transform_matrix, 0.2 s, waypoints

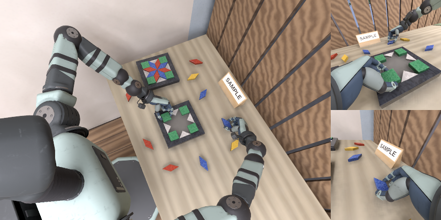R 640 -58 15, -26 58 -77, 91 42 0, 16, tips 13 19 104, 13 59 105, 5 36 62, -8 34 55. L 417 128 36, -14 -64 -75, -98 21 0, 23, tips 14 -14 105, 12 -61 105, 5 -38 52, -9 -36 47. Base. Camera 234 -135 906, 21 31 -93, 83 -56 0
right matrix: -0.322 0.909 -0.265 0.640 0.700 0.417 0.580 -0.058 0.638 0.002 -0.770 0.015; gripper: 0.016; thumb: 0.013 0.019 0.104; index: 0.013 0.059 0.105; middle: 0.005 0.036 0.062; ring: -0.008 0.034 0.055
left matrix: -0.155 -0.978 -0.137 0.417 -0.736 0.207 -0.644 0.128 0.658 0.000 -0.753 0.036; gripper: 0.023; thumb: 0.014 -0.014 0.105; index: 0.012 -0.061 0.105; middle: 0.005 -0.038 0.052; ring: -0.009 -0.036 0.047
base: 0.000 0.000 0.000

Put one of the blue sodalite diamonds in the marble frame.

right matrix: -0.326 0.906 -0.272 0.640 0.692 0.424 0.584 -0.058 0.644 0.002 -0.765 0.015; gripper: 0.000; thumb: 0.014 0.031 0.102; index: 0.015 0.047 0.102; middle: 0.005 0.036 0.057; ring: -0.008 0.034 0.051
left matrix: -0.153 -0.980 -0.125 0.417 -0.734 0.198 -0.650 0.130 0.662 -0.008 -0.750 0.035; gripper: 0.007; thumb: 0.013 -0.026 0.102; index: 0.014 -0.049 0.103; middle: 0.005 -0.038 0.053; ring: -0.008 -0.036 0.047
base: 0.000 0.000 -0.001
